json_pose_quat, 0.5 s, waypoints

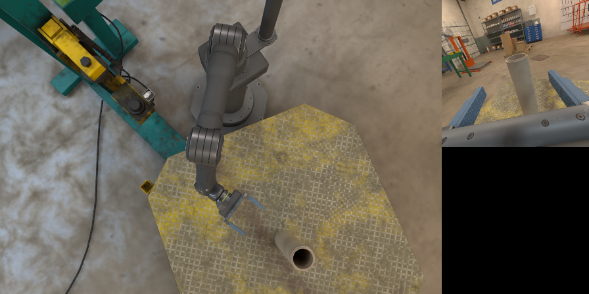R 285 567 815, -33 94 0, 94 33 0, 110. Camera 294 398 2232, -5 -9 -99, -83 56 -1
{"arm": {"position": [0.285, 0.567, 0.815], "rotation": [0.576, -0.412, -0.577, -0.408], "gripper": 0.110}}

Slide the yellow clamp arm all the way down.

{"arm": {"position": [0.314, 0.443, 0.856], "rotation": [0.539, -0.459, -0.537, -0.458], "gripper": 0.070}}
